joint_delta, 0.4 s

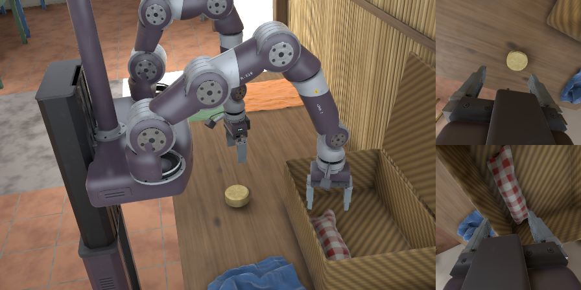R joints -1 56 0 100 0 23 -73, 487 -182 203, 1 0 -100, 96 -29 1, 83. L joints -6 18 56 107 32 0 -17, 301 164 179, -1 0 -100, 16 -99 0, 94. Torso joints 889. Base. Camera 120 -1064 1011, 8 83 -54, 99 -15 -8

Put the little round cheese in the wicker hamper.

R508444521575494464591495 L481474600419582504587500 B500500500
